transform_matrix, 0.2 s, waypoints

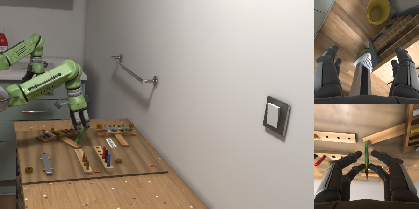R 563 -114 103, 23 -1 -97, -10 99 -3, 20, tips 18 -18 146, 18 18 147, -18 11 146, -18 -10 146. L 422 440 125, 0 0 -100, 68 -73 0, 126, tips 18 74 147, 18 -74 147, -18 -74 147, -18 74 147. Base. Camera 225 -1740 701, 37 89 -27, 93 -36 9
right matrix: -0.968 -0.100 0.228 0.563 -0.105 0.994 -0.008 -0.114 -0.226 -0.031 -0.974 0.103; gripper: 0.020; thumb: 0.018 -0.018 0.146; index: 0.018 0.018 0.147; middle: -0.018 0.011 0.146; ring: -0.018 -0.010 0.146
left matrix: 0.730 0.683 -0.001 0.422 0.683 -0.730 0.000 0.440 -0.001 0.000 -1.000 0.125; gripper: 0.126; thumb: 0.018 0.074 0.147; index: 0.018 -0.074 0.147; middle: -0.018 -0.074 0.147; ring: -0.018 0.074 0.147
base: 0.000 0.000 0.000

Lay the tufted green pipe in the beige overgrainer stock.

right matrix: -0.619 -0.781 -0.090 0.541 -0.768 0.625 -0.141 -0.032 0.166 -0.018 -0.986 0.095; thumb: 0.019 -0.018 0.147; middle: -0.018 -0.009 0.136; ring: -0.018 0.010 0.136
left matrix: 0.732 0.682 0.000 0.422 0.682 -0.732 0.003 0.440 0.002 -0.002 -1.000 0.125
